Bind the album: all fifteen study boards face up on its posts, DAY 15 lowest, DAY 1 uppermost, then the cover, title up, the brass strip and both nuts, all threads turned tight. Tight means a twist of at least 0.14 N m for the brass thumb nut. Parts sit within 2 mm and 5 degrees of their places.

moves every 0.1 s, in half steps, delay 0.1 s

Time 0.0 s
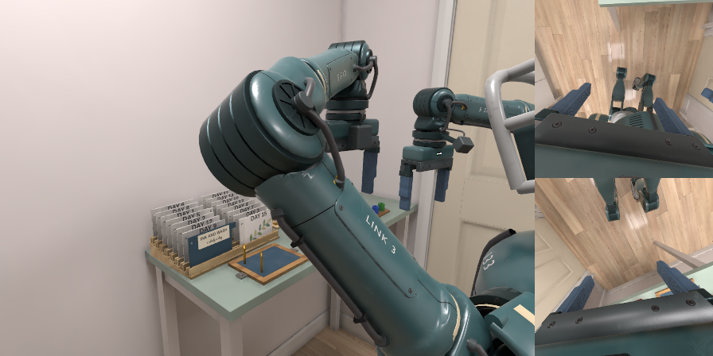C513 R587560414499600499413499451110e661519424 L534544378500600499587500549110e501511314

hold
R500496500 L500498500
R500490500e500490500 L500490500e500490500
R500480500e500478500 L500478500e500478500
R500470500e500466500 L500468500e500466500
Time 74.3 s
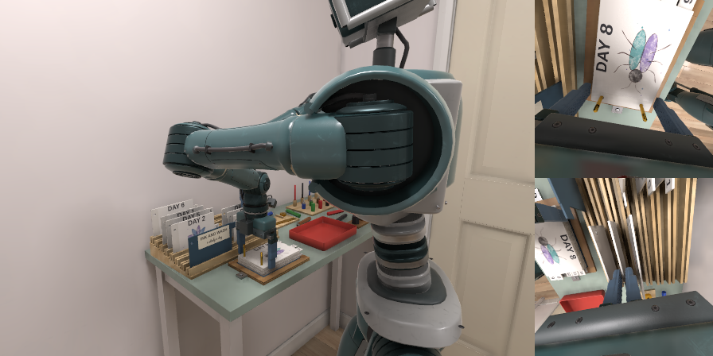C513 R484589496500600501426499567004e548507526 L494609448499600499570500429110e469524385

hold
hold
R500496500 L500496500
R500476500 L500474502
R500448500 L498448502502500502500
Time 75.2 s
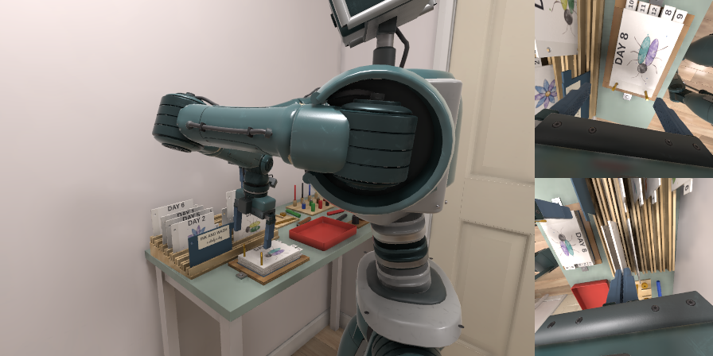C513 R484570496501600499426502567002e551504527 L491592450487599511570517430110e467512382

R481450450471500467500e434480478 L464440519535496537500
R475486441466498461500e412494470 L464440519537496538500
R476502439464498460500 L464438519537498538500
R477504446465500465500 L466438519535498537500
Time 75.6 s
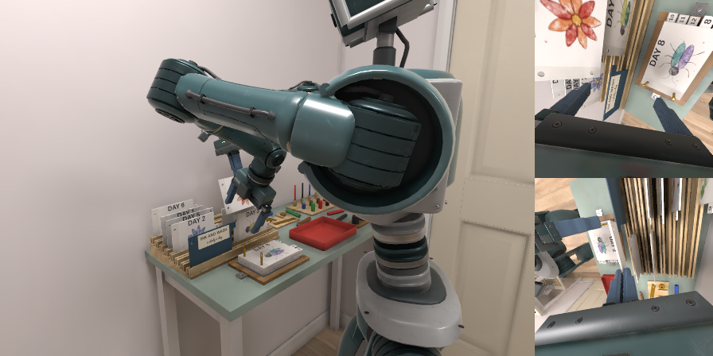C513 R479560483530592474432540561002e534499520 L482577455457582538559558444110e467497379

R484502458474500473500 L468442517533498535500
R490502475486500483500 L472452517529498531500
R495502487493500493500 L474472516520498522500
L481492514511500511500
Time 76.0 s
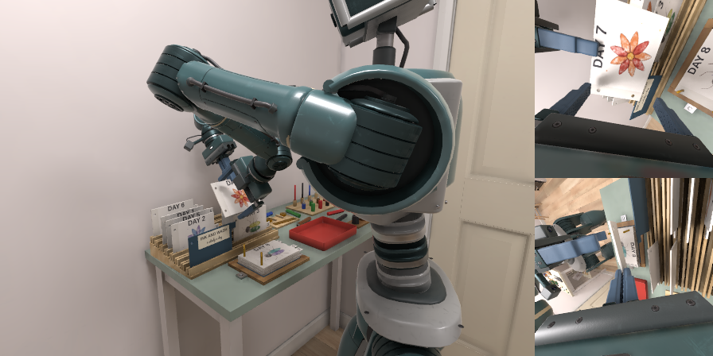C513 R476561477542582462439557554002e525503516 L476567459440560553545580459110e468494379

L489500509504500504500
hold
hold
hold
hold
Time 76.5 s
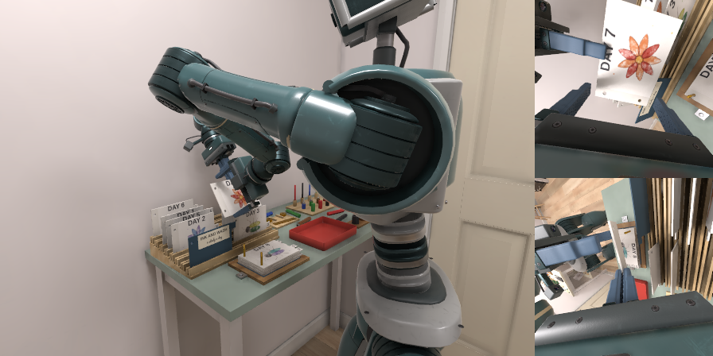C513 R476561477542582461438557554002e525503516 L474567460439558554543581461110e468495380

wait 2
L489508507
L481518512500500502500
L483518514
L489512511500500500488
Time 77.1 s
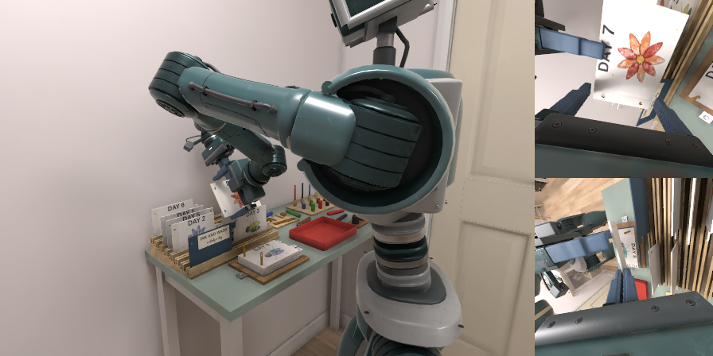C513 R476561477542582462438557554002e525503516 L471570462439558554542582461110e468497381

L493506505
R500498500
hold
hold
L500502500500500500491
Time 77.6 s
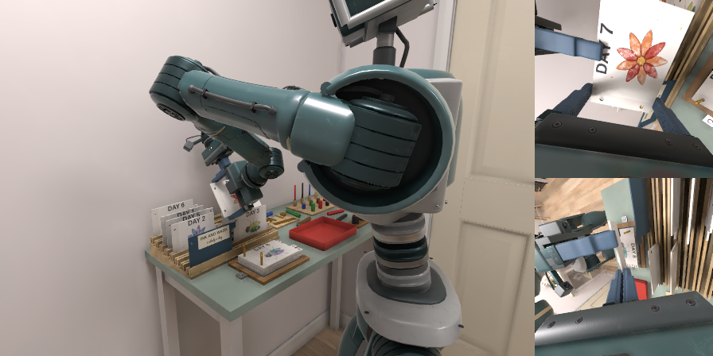C513 R476561477542582462438557555002e525503516 L471570463439558554542582461105e468498381

R500500500500500498515
hold
hold
hold
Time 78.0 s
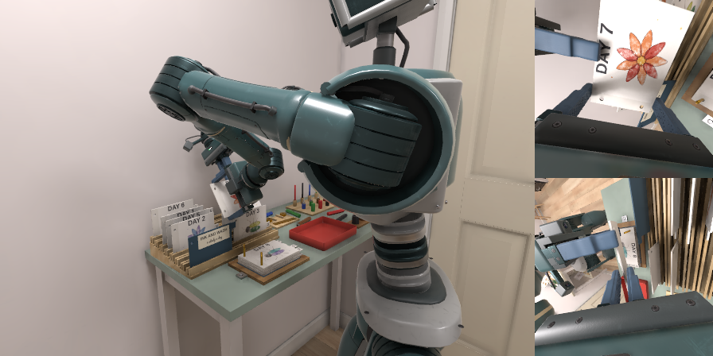C513 R476561477543582462439557555017e525503516 L471571463439558554542582461104e468498381

L502502498
L513522487498500500500
L526544478496500496500e494536503
L539554473486502481500e485546491
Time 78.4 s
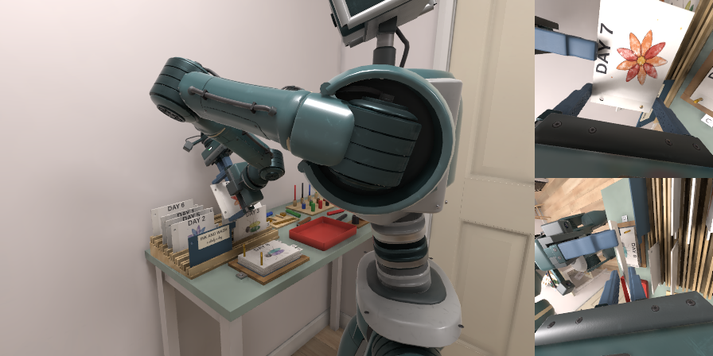C513 R476561477543582462439557555017e525503516 L473574461439559553543581460104e467502381

R496500500500500502500 L545554472475504466500
R476504504507500509500 L546544476470506459500
R449506509516500518500 L546536480468508457500
R420508513526500527500 L546532480466506455500
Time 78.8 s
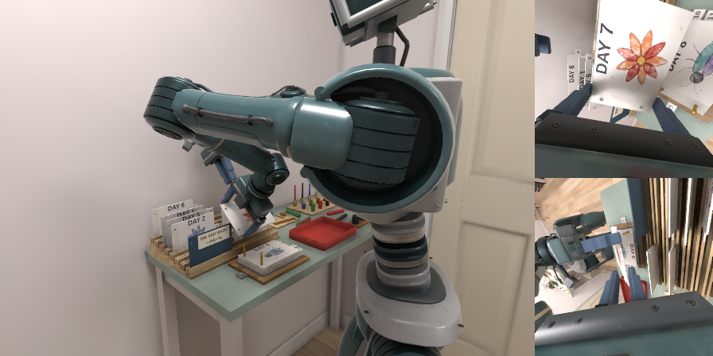C513 R472562477539585465436552557017e522502514 L482585455458581541559559444104e465506378

R398510515531500535500 L544530480466506455500
R386510517534500539500e458478458 L542526480468506457500
R384508519536502540500 L538524481473504463500
R392506518535502537500 L527516486481504472500
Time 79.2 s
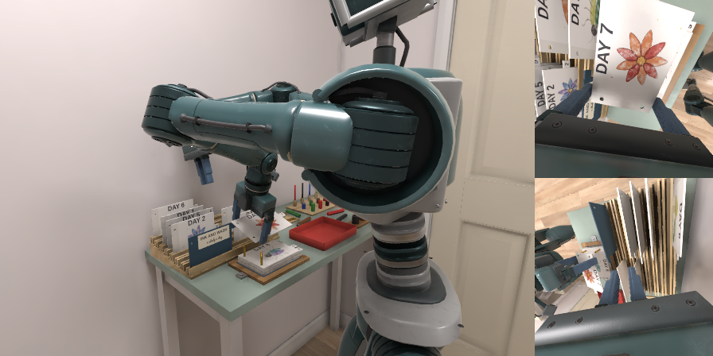C513 R450564481515598487427520565017e513498506 L492591451489597520569522431104e464511378

R406504515529500533500 L517510492488502483500
R433504512522500524500 L509504495493500493500
R457502508515500515500
R480500504507500509500 L500500500500500500500
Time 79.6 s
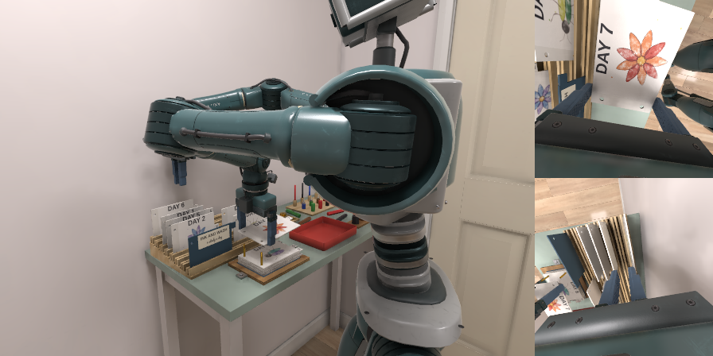C513 R432565484495600506426492567017e507498499 L495592449500599512570508429104e464514378

R494500501
hold
hold
hold
hold
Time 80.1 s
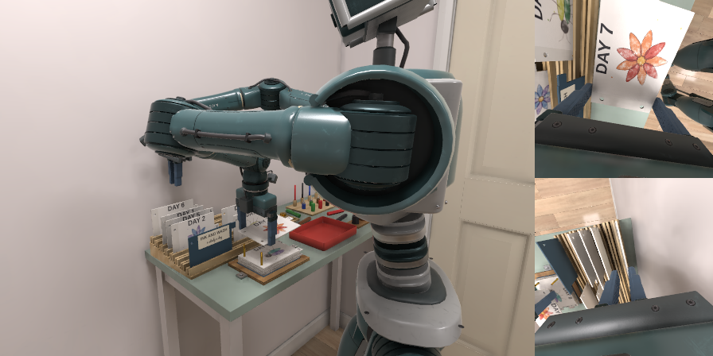C513 R431565484492599508426489567017e507497499 L495593449500599512570508429104e464514378

hold
R500510500 L498510498498500498500
R498520502 L496520496
R496528502 L496524498
R496532502500500502500 L498524498
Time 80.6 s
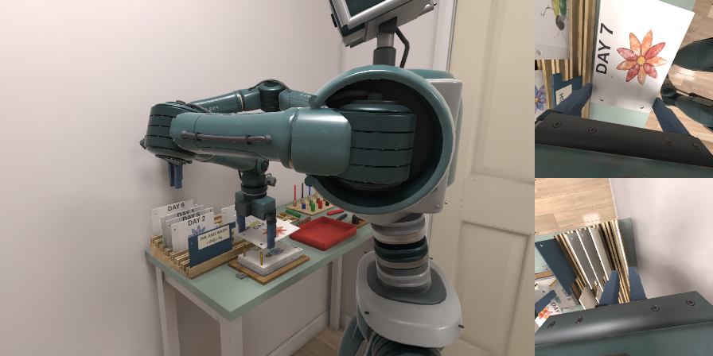C513 R430567485492599508426489567017e507499499 L495595449501599511570507429104e464515378

R498534502 L500522498
R498536504 L502518500
R496534504 L500518500
R498530502 L500518500
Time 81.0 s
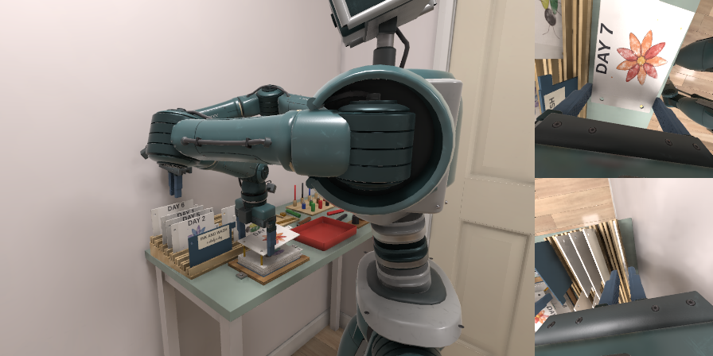C513 R430576485492599508427488567017e505503499 L494600449501599511570507429104e464519379

R498524500 L500520498e503504506
R498522502 L500522498498500500500
R498520502 L500524498490500499500
R498518502 L500526500484500501500
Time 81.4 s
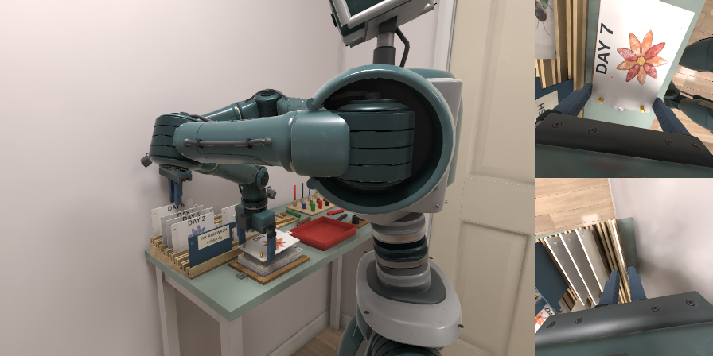C513 R429581486491599508427488567017e505506499 L495605449502600508570505429104e466521381

R498514500 L500522500484500502500
R500508500500500500483 L500514500488500501510
R500504500 L500506500
hold
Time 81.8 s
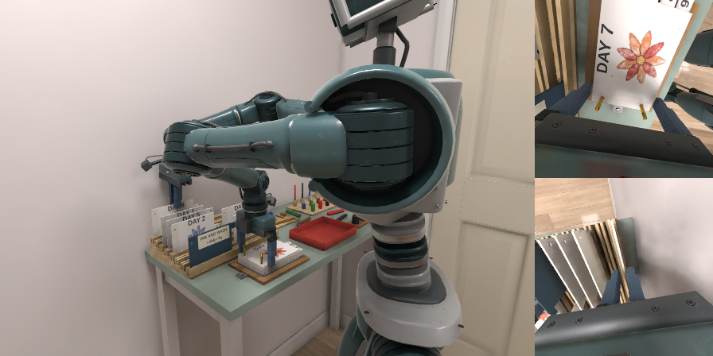C513 R429583486491599508427488567005e504507498 L495609449501600499570499429110e469523385

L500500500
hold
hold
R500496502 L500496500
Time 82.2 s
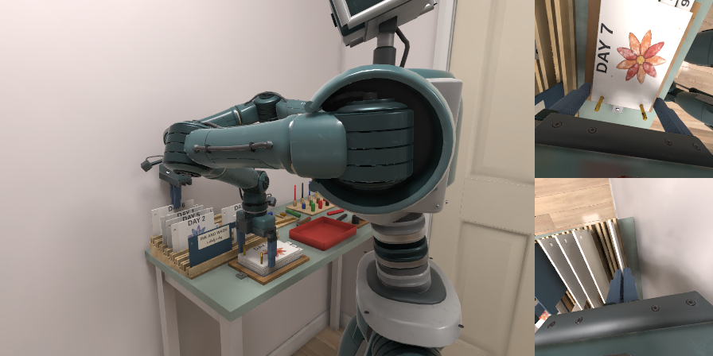C513 R429583485492599507427489567002e504507498 L495609449501600499570499429110e469523385

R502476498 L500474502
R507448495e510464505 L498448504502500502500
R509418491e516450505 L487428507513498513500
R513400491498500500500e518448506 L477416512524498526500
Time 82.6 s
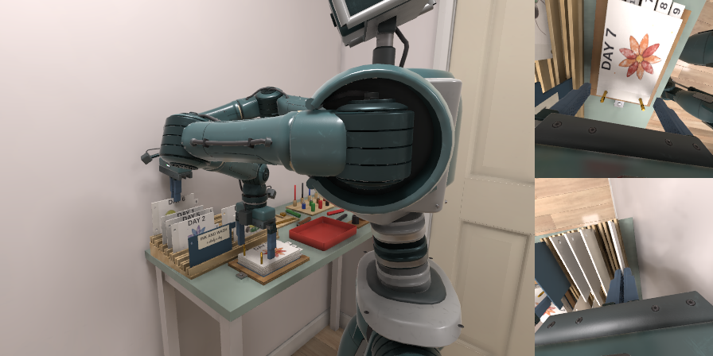C513 R430573485491599508427488567003e506501499 L493599450496600503570505429110e467516383

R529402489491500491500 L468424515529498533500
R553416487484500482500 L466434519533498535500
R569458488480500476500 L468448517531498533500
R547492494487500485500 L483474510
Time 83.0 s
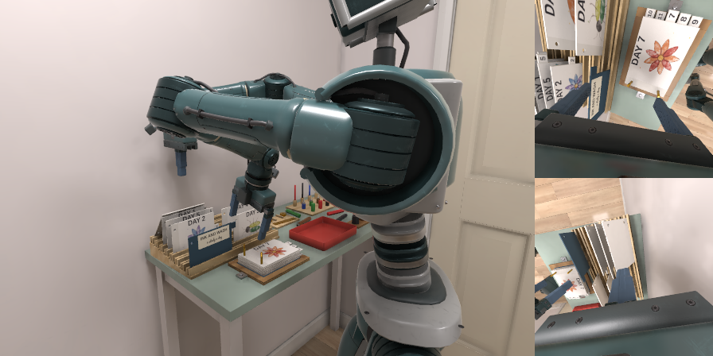C513 R441556482502600498426503567000e512493503 L486584453471592526566539435110e466503379

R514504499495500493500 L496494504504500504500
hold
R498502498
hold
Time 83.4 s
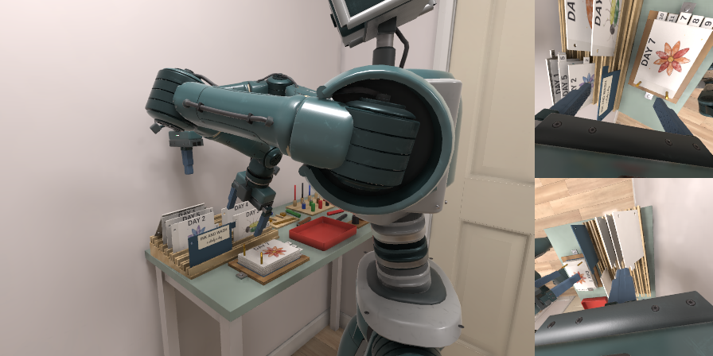C513 R442556482504600495426506567000e513494504 L486583453470591528565541436110e466502379

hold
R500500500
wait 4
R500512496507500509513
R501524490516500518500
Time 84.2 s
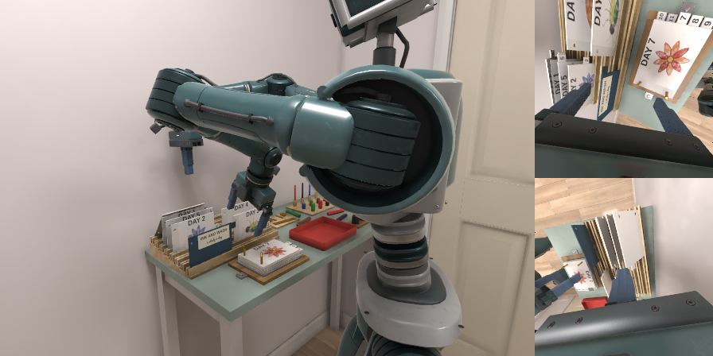C513 R442556482504600496426505567000e513494504 L486583453470591528565541436110e466502379

R501534486524500526500
R502542482529500533500
R502546478533500537500
R502546476535500537500
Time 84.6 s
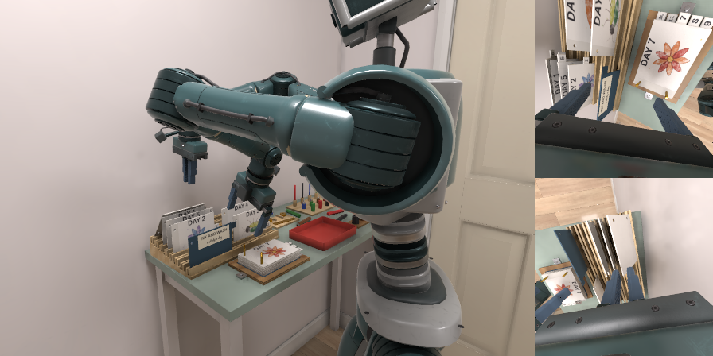C513 R443565478483597516428477566013e516491506 L486583453470591528565541436110e466502379

R502542478531500535500
R502534482525500530500e481516488
R501522488518502522500e483522492
R501514492511502513500
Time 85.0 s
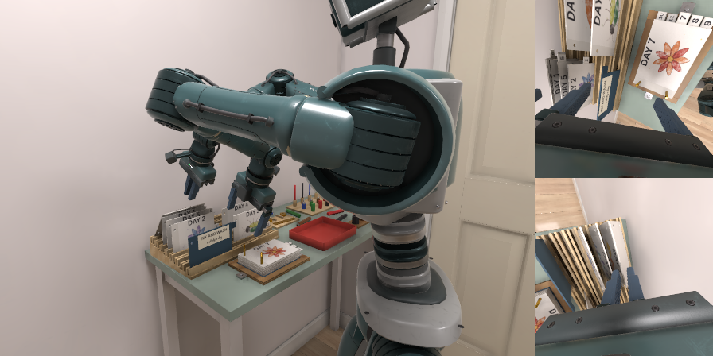C513 R444573473461585535437447557013e512493502 L486583453470591528565541436110e466502379

R498506496505500507500
hold
hold
hold
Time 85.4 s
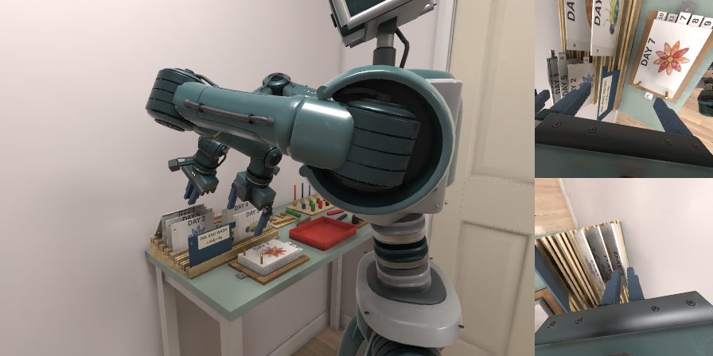C513 R444574473457582539440442555013e511493502 L486583453470591528565541436110e466502379

hold
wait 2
R495516508
R489530515
R489532515
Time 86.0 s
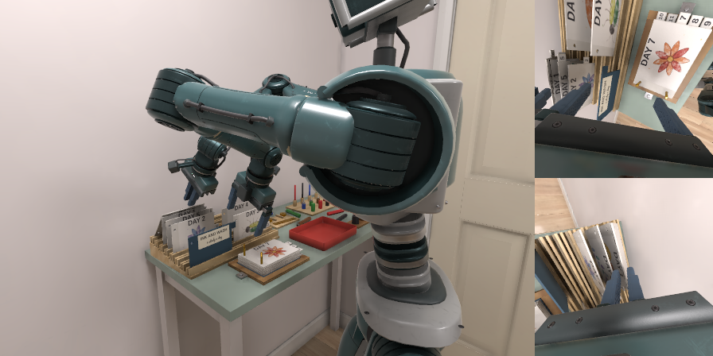C513 R442578474457582539440442555013e510495502 L486583453470591528565541436110e466502379

R489526511e497526508
R491518509e499530510
R493514507e501522508
R496508504e502510504
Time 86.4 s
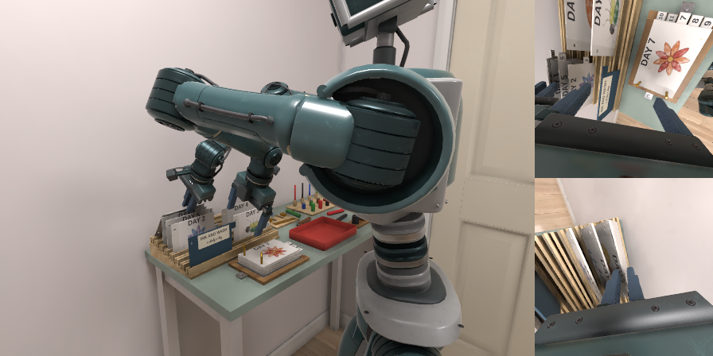C513 R440582476457582539440442555013e510501503 L486583453470591528565541436110e466502379

Re502502502
hold
R500500500500500500487
hold
hold
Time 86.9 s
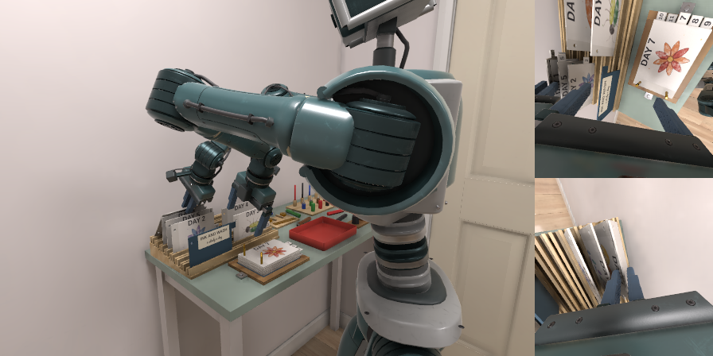C513 R440582477457582538440442555009e510501503 L486583453470591528565541436110e466502379

hold
hold
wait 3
R500488500495500493500
R498472502489500487500
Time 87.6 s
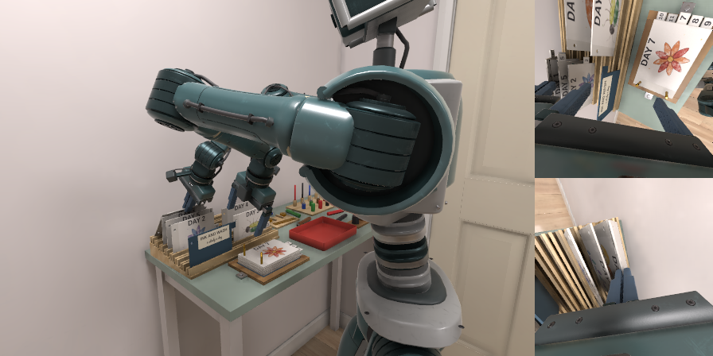C513 R440582476459583537439444556002e510501504 L486583453470591528565541436110e466502379

R491456507484500480500
R485442513478500474500
R482426518471500469500
R484416523467500465500
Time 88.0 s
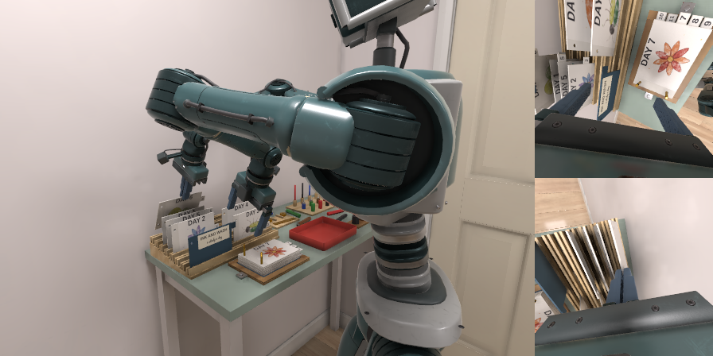C513 R437569479475594523431466564002e513497505 L486583453470591528565541436110e466502379

R496418520466500461500
R515428511464498460500 L498498500502500502500
R548458500464498460500 L492486503509500509500
R581490494464498460500 L485472509516498518500
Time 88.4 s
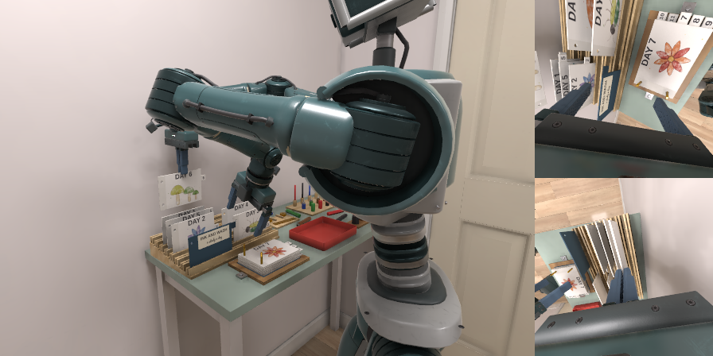C513 R441554482504600496426506567002e512497504 L485582454467589530564545437110e466502379

R606514488466498461500 L477458512525498528500
R618526483466500461500 L472448515531498535500
R614528483467500463500e542526542 L470444515533496535500
R600524485473498467500 L472452515531496531500
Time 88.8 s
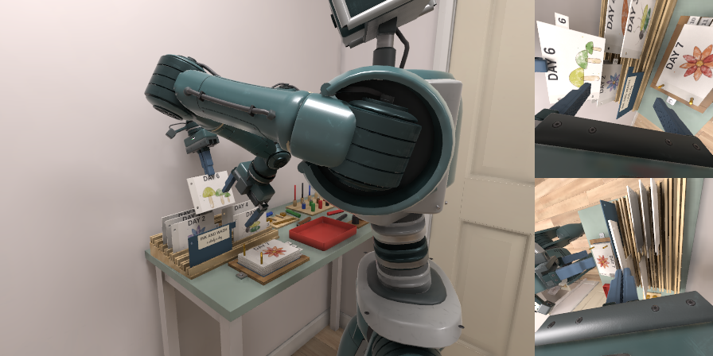C513 R462557479528592473431539561002e518501511 L480573456450574545553568449110e467498378

R573518489480498476500 L475470514522498522500
R547512492487500485500 L479490512511500513500
R520506496495500491500 L487500509
R506502499
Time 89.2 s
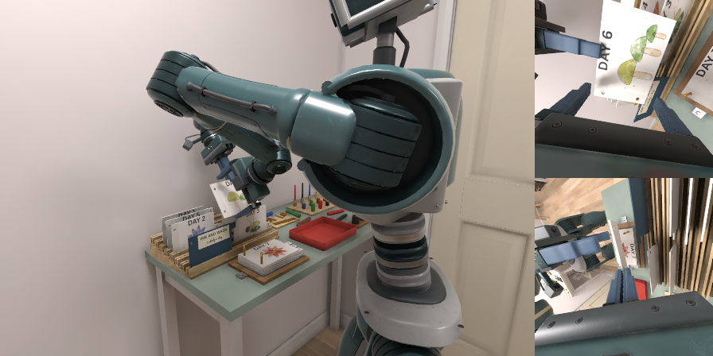C513 R476561477543582461439558554002e525506517 L475568460439559554543581460110e468497379

L500500500500500500500
hold
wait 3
L489510507502498500500
L483518512
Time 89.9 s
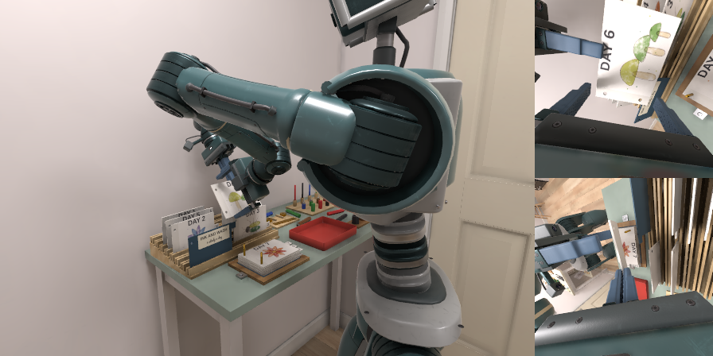C513 R476561477543582462439558554002e525506517 L475568460439559554543581460110e468497379

L483518514
L487514511502500500488e502504504
L493508505e502498502
L498502502500500500500
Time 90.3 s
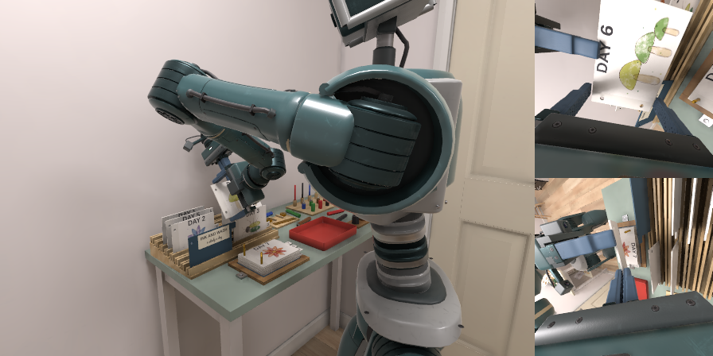C513 R476561477543582462439558554002e525506517 L471571462439558554543582462105e468499381

hold
R500500498498500500500 L498502500498500500491
hold
R500498500498500500512
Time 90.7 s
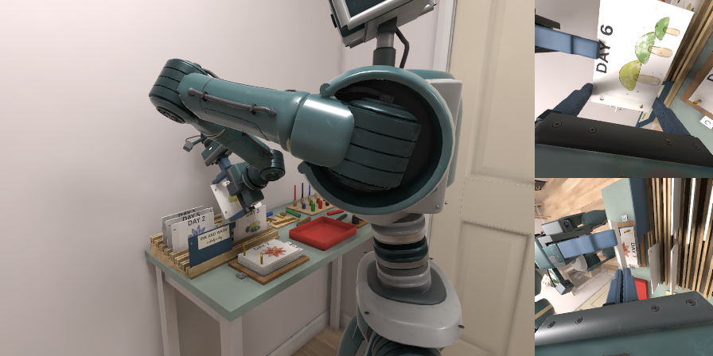C513 R476561477543582461439558554002e525506517 L471571462439558554543582462105e468499381

hold
R502498500500500500500
hold
L504502498
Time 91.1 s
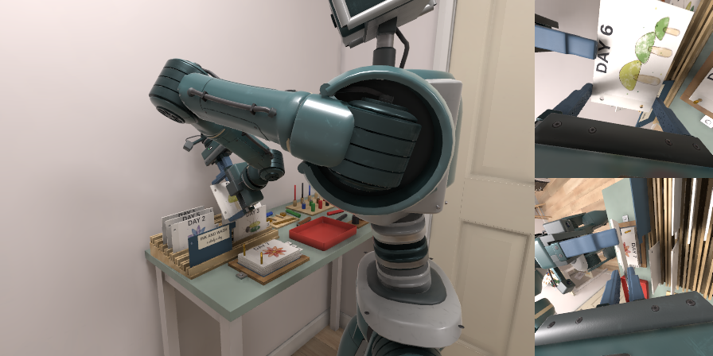C513 R476561477543582461439558554014e525506517 L471572463439558554543582461104e468499381

L515522489500500498500
L528544479498500496500e490542499
L536552475486502483500e485548491
R496502498 L543550474473506467500e486528483
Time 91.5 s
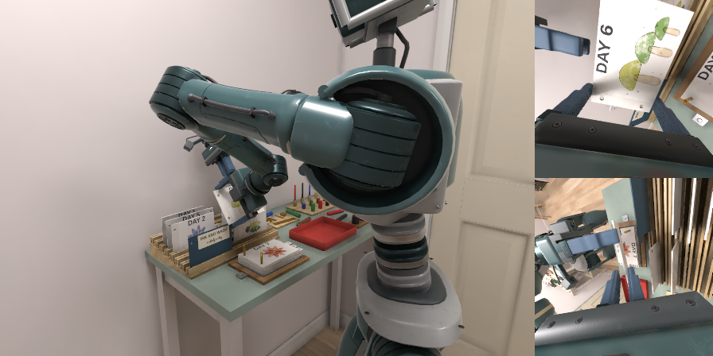C513 R476561477543582461439558554014e525506517 L474576460440559554544581461104e467503381

R480506496507500507500 L546542476468506457500
R462510494515500515500 L544536480468506455500
R443512491522500524500 L542530480466508455500
R427518489527502531500 L542528478466508457500
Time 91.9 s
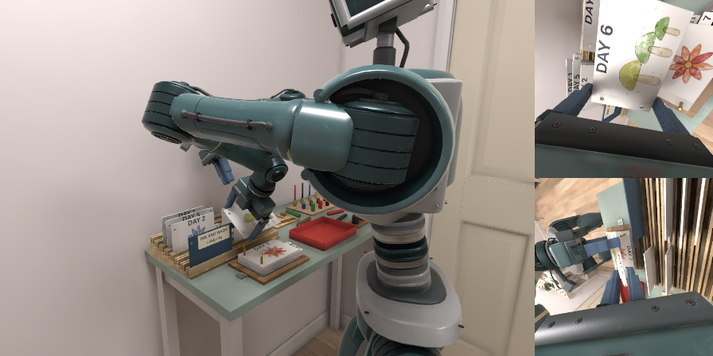C513 R472562476538586466436551557014e523505515 L484586455463584539562554443104e464508378

R417518488529502535500 L540526480470506459500
R417518488531502535500 L536522483473506463500
R425516489527502531500 L527516486478504474500
R434514492524500526500e473482469 L519510492486502483500
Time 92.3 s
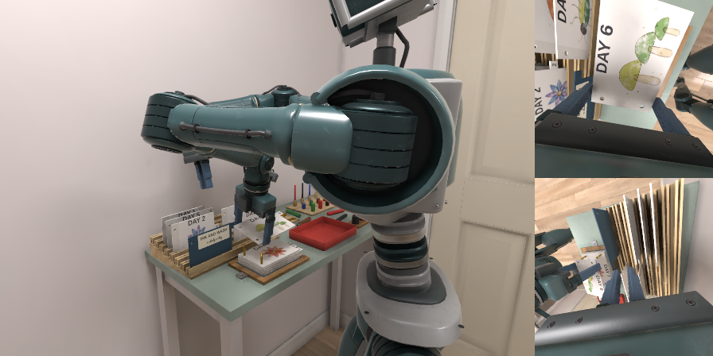C513 R455566474516598486428521566014e516502509 L493591451493598518570518431104e464512377

R452508496518500520500e482488478
R470504495511500513500e489494487
L500500498
R498500500502500502500
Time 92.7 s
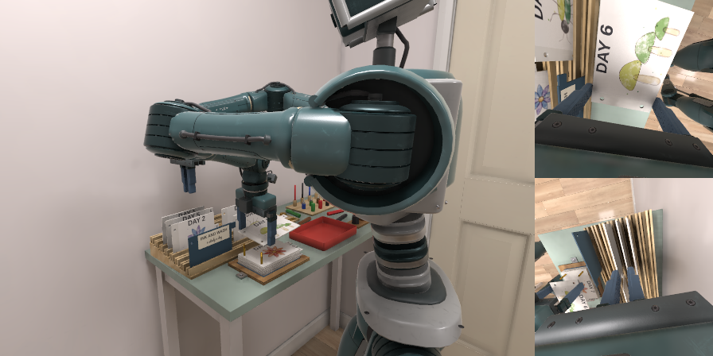C513 R444568472501600499426501567014e511500504 L495593449501599512570508429104e464515378

R500500500
hold
hold
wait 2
R500512500 L498508498498500498500
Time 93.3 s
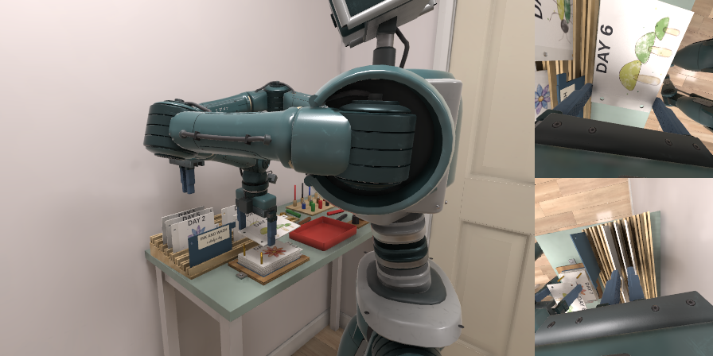C513 R443568472500600500426500567014e511500504 L495593449500599512570508429104e464514378

R500524502 L496516498
R500534502 L496522498
R500540500 L498524498
R500542498 L500522498
